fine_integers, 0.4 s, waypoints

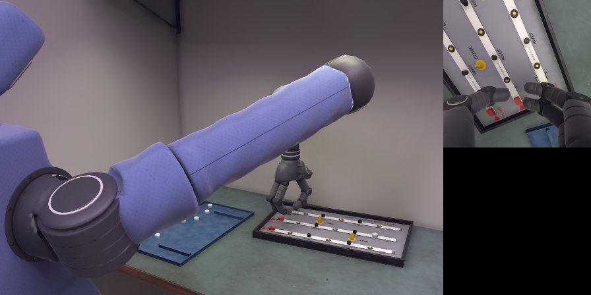R 873 -311 59, 0 -1 -100, -86 52 -1, 23, tips 0 -24 159, 15 22 160, -15 22 160. Base. Camera -411 -719 635, 86 44 -26, 44 -90 -3
87334,-31146,5942,15415,-27313,141,2270,0,-2355,15861,1517,2161,16028,-1517,2170,15994,0,0,0

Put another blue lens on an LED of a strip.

87257,-16398,5972,13568,-28253,65,2309,0,-2398,15928,1517,2188,16020,-1517,2197,15986,1,2,0
